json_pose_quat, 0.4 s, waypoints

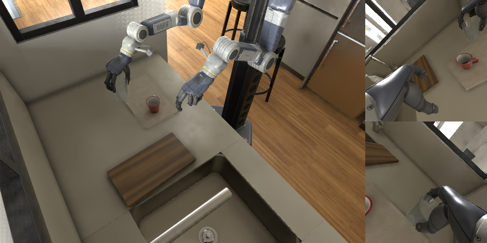R 690 -41 1057, 20 6 -98, 95 25 20, 62, tips 15 6 125, 24 83 126, 6 84 125, -10 43 56, -22 42 51. L 521 240 1106, 8 0 -100, -100 0 -8, 83, tips 16 2 125, 24 -96 126, 6 -96 126, -10 -40 66, -22 -39 59. Camera 911 728 1795, -36 -49 -79, -82 57 2
{"right": {"position": [0.690, -0.041, 1.057], "rotation": [0.061, 0.606, 0.789, 0.083], "gripper": 0.062, "thumb": [0.015, 0.006, 0.125], "index": [0.024, 0.083, 0.126], "middle": [0.006, 0.084, 0.125], "ring": [-0.010, 0.043, 0.056], "little": [-0.022, 0.042, 0.051]}, "left": {"position": [0.521, 0.240, 1.106], "rotation": [0.031, -0.706, 0.707, -0.029], "gripper": 0.083, "thumb": [0.016, 0.002, 0.125], "index": [0.024, -0.096, 0.126], "middle": [0.006, -0.096, 0.126], "ring": [-0.010, -0.040, 0.066], "little": [-0.022, -0.039, 0.059]}}

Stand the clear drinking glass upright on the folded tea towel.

{"right": {"position": [0.612, -0.064, 1.049], "rotation": [0.060, 0.606, 0.789, 0.082], "gripper": 0.047, "thumb": [0.016, 0.024, 0.124], "index": [0.023, 0.076, 0.126], "middle": [0.006, 0.076, 0.124], "ring": [-0.010, 0.043, 0.055], "little": [-0.021, 0.042, 0.051]}, "left": {"position": [0.520, 0.240, 1.107], "gripper": 0.084, "thumb": [0.015, 0.002, 0.125], "little": [-0.022, -0.040, 0.059]}}
